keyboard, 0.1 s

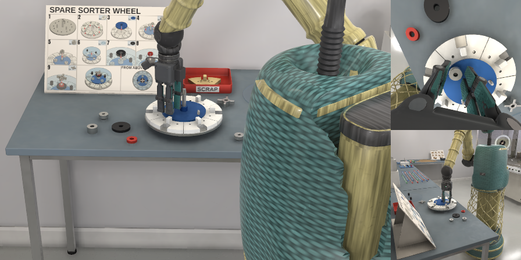R -64 879 1793, 1 100 -1, 49 0 87, 35. Base. Camera 958, 1 47 88, 100 -2 0

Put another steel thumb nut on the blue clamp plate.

> r15 s1 q7
